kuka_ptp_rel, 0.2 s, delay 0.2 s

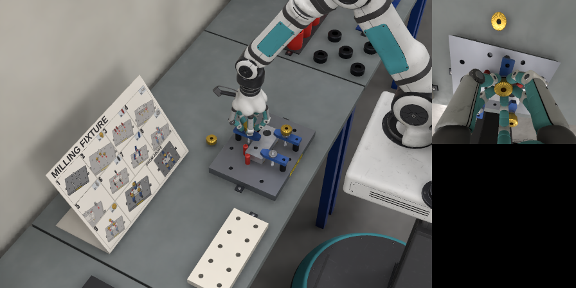R joints -1 30 120 0 30 135, 511 11 105, 1 0 -100, -70 -72 0, 29, tips 0 -23 146, 21 -7 146, 13 17 146, -13 19 146, -22 -7 146. Torso joints 772. Base. Camera 17 1176 1497, 30 -58 -76, -90 -44 -2

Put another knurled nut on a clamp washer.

PTP_REL {A1 0.04, A2 -0.16, A3 0.30, A4 0.11, A5 -0.38, A6 -14.05}
GRIP(32.9)
SET_thumb({thumb_x 0.0, thumb_y -3.4, thumb_z -0.3})
SET_index({index_x 2.7, index_y -0.8, index_z -0.3})
SET_middle({middle_x 1.1, middle_y 1.5, middle_z 0.0})
SET_ring({ring_x -1.7, ring_y 2.5, ring_z -0.4})
SET_little({little_x -2.8, little_y -1.3, little_z -0.5})
